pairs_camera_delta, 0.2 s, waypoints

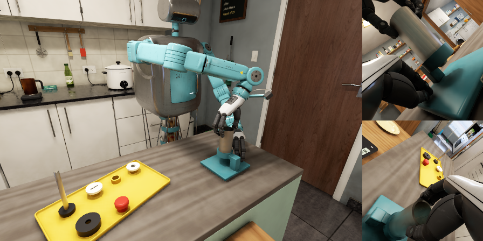R 173 43 685, -1 93 37, -89 16 -43, 42, tips 16 17 124, 24 74 125, 6 74 125. L 234 155 741, -2 95 -30, 2 30 95, 0, tips 13 -48 122, 22 -51 126, 4 -51 127. Base. Camera 437, 1 -93 -36

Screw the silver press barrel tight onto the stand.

R: position x=+0 y=+1 z=-1 rotation rx=+0.0 ry=+1.4 rz=+0.5 grip=-1 thumb thumb_x=+0 thumb_y=-1 thumb_z=+0 index index_x=+0 index_y=+1 index_z=+0 middle middle_x=+0 middle_y=+1 middle_z=+0 | L: position x=+1 y=+6 z=+3 rotation rx=+0.7 ry=-0.2 rz=+0.0 thumb thumb_x=+3 thumb_y=+1 thumb_z=+1 index index_x=-1 index_y=+8 index_z=-3 middle middle_x=+1 middle_y=+5 middle_z=-2 | base forward=+0 left=+0 turn_left=+0.0
